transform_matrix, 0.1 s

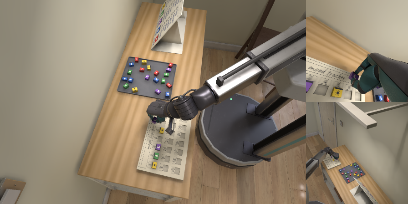R 587 441 75, 0 -2 -100, 98 -20 0, 0, tips 15 34 122, 16 63 122, 7 32 70, -8 28 64, -17 30 56. Base. Camera 496 779 855, 14 -47 -87, -95 -31 1
matrix: 0.203 0.979 0.001 0.587 0.979 -0.203 -0.018 0.441 -0.017 0.005 -1.000 0.075; gripper: 0.000; thumb: 0.015 0.034 0.122; index: 0.016 0.063 0.122; middle: 0.007 0.032 0.070; ring: -0.008 0.028 0.064; little: -0.017 0.030 0.056
base: 0.000 0.000 0.000

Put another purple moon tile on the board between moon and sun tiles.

matrix: 0.064 0.998 0.000 0.562 0.998 -0.064 -0.011 0.476 -0.011 0.001 -1.000 0.068; thumb: 0.016 0.050 0.116; index: 0.018 0.049 0.119; middle: 0.007 0.032 0.069; ring: -0.008 0.028 0.063; little: -0.016 0.030 0.057
